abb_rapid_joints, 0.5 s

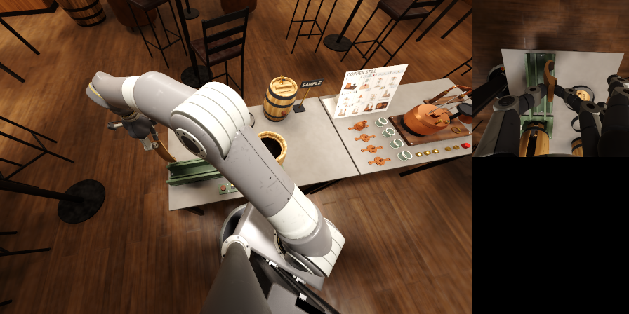R joints -78 44 8 69 -28 78 27, 140 673 310, 0 1 -100, 79 61 0, 9, tips 0 -17 175, 30 110 168, 0 15 178, -30 108 170. Torso joints 831. Base. Camera -7 186 918, 37 20 -91, 47 -88 0
MoveAbsJ [-78.5,44.5,8.2,69.1,-28.4,78.5,27.0], vmax, fine, tool0;
g_MoveTo 8.8;
Set_thumb [0.0,-17.4,175.4];
Set_index [30.3,110.1,168.3];
Set_middle [0.0,14.6,177.5];
Set_ring [-30.3,107.9,169.7];
Set_torso [831.2];
Set_base [0.0,0.0,0.0];

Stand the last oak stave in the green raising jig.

MoveAbsJ [-76.4,29.6,2.0,88.2,-21.8,72.9,42.1], vmax, fine, tool0;
g_MoveTo 0.0;
Set_thumb [0.0,-2.6,169.4];
Set_index [30.3,97.3,175.1];
Set_middle [0.0,-8.1,167.6];
Set_ring [-30.3,99.9,174.7];
Set_torso [830.4];
Set_base [-0.2,0.0,0.0];
